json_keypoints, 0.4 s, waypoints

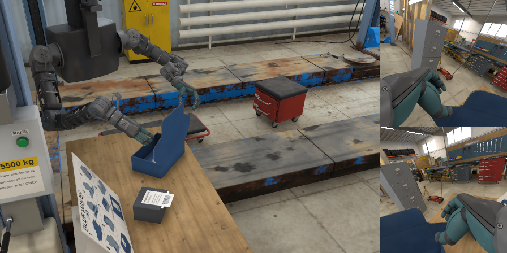R 688 -77 1068, 4 71 -71, 100 -6 0, 39, tips 15 20 124, 21 73 125, 4 74 125, -13 74 122. L 587 221 1063, 56 -51 -65, -68 -74 0, 39, tips 15 -20 124, 21 -74 125, 4 -74 125, -12 -74 122. Base. Camera 1816 -772 1879, -67 55 -51, 63 78 1
{"right": {"points": [683.3, -162.1, 1152.4, 658.8, -75.6, 1067.6, 717.8, -79.0, 1067.7], "thumb": [15.2, 19.8, 124.3], "index": [20.7, 73.5, 125.1], "middle": [4.1, 74.1, 125.2], "ring": [-12.8, 74.4, 122.0]}, "left": {"points": [519.5, 283.1, 1140.1, 567.3, 199.6, 1062.6, 607.2, 243.1, 1062.7], "thumb": [15.3, -19.9, 124.3], "index": [20.9, -73.8, 125.1], "middle": [3.7, -74.0, 124.8], "ring": [-12.3, -74.3, 121.8]}, "base": [0.0, 0.0, 0.000]}

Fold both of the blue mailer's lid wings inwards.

{"right": {"points": [706.4, -154.0, 1144.1, 686.2, -66.7, 1060.4, 737.0, -70.0, 1060.2], "thumb": [15.2, 27.8, 123.3], "index": [20.7, 69.5, 125.1], "middle": [4.1, 72.1, 125.2], "ring": [-12.8, 73.4, 122.0]}, "left": {"points": [520.3, 281.6, 1130.7, 571.7, 200.3, 1054.4, 606.3, 238.8, 1054.3], "thumb": [15.3, -27.9, 123.3], "index": [20.9, -69.8, 125.1], "middle": [3.7, -72.9, 124.8], "ring": [-12.3, -74.2, 121.7]}, "base": [-0.1, 0.0, 0.000]}
